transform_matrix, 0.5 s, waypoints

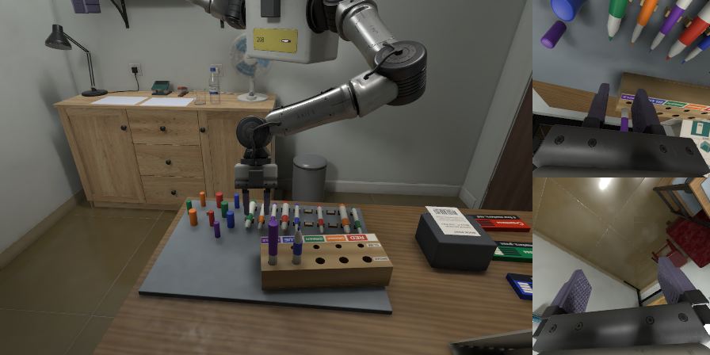R 565 -312 1305, 0 0 -100, 0 100 0, 94. L 514 358 889, 25 26 -93, -74 68 0, 34. Camera 911 791 1279, -62 -63 -47, -71 70 0
right matrix: -1.000 -0.001 0.000 0.565 -0.001 1.000 -0.001 -0.312 0.000 -0.001 -1.000 1.305; gripper: 0.094
left matrix: -0.629 -0.737 0.246 0.514 -0.689 0.676 0.262 0.358 -0.359 -0.005 -0.933 0.889; gripper: 0.034

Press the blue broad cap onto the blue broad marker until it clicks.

right matrix: -1.000 -0.001 0.001 0.565 -0.001 1.000 0.000 -0.313 -0.001 0.000 -1.000 1.305
left matrix: -0.675 -0.737 0.009 0.521 -0.737 0.675 0.005 0.269 -0.009 -0.004 -1.000 0.860
